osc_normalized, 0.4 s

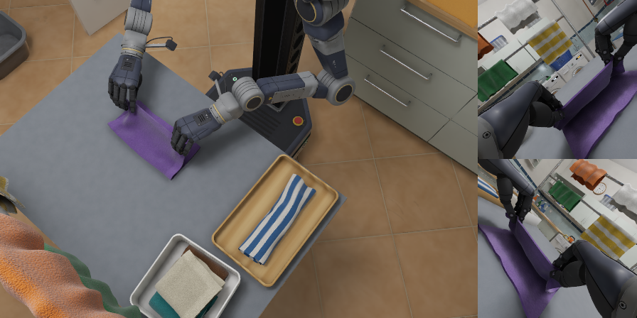R 501 -99 72, 54 20 -82, 69 46 56, 0, tips 17 40 125, 22 52 126, 2 47 125, -13 47 121, -28 48 109. L 506 82 75, 53 -20 -82, -75 34 -57, 0, tips 16 -40 125, 21 -53 126, 2 -48 126, -13 -47 122, -28 -49 109. Base. Camera 766 494 1099, -30 -23 -93, -61 79 0

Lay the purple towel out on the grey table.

[-0.050, 0.003, -0.052, -0.025, -0.048, 0.033, 1.00, 0.000, 0.000, 0.000, 0.000, 0.000, 0.000, 0.000, 0.000, 0.000, 0.000, 0.000, 0.000, 0.000, 0.000, 0.000, -0.065, 0.002, -0.059, 0.017, -0.047, -0.033, 1.00, 0.000, 0.000, 0.000, 0.000, 0.000, 0.000, 0.000, 0.000, 0.000, 0.000, 0.000, 0.000, 0.000, 0.000, 0.000, 0.000, 0.000, 0.000]
